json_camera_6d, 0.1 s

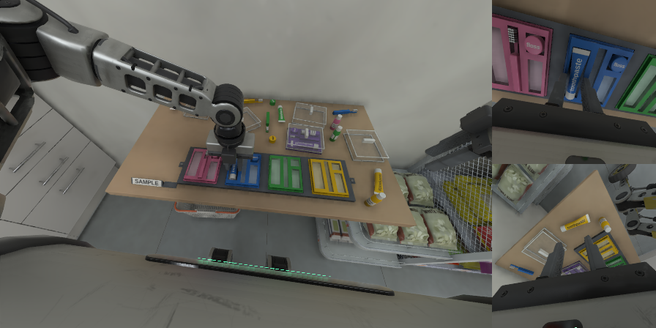R 413 -13 358, -15 47 87, -53 71 -47, 36. L -36 6 484, 0 55 83, 99 10 -6, 26. Base. Head 7 56. Camera 429, 0 -55 -83
{"right": {"position": [0.413, -0.013, 0.358], "rotation": [0.837, 0.529, -0.140, -0.526, 0.708, -0.471], "gripper": 0.036}, "left": {"position": [-0.036, 0.006, 0.484], "rotation": [0.114, -0.828, 0.549, 0.993, 0.095, -0.063], "gripper": 0.026}, "base": [0.000, 0.000, 0.000], "head": [0.119, 0.985]}

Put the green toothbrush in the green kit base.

{"right": {"position": [0.413, -0.013, 0.358], "rotation": [0.837, 0.529, -0.140, -0.526, 0.708, -0.471], "gripper": 0.036}, "left": {"position": [-0.032, -0.009, 0.473], "rotation": [0.114, -0.828, 0.549, 0.993, 0.095, -0.063], "gripper": 0.026}, "base": [0.000, 0.000, 0.000], "head": [0.118, 0.984]}
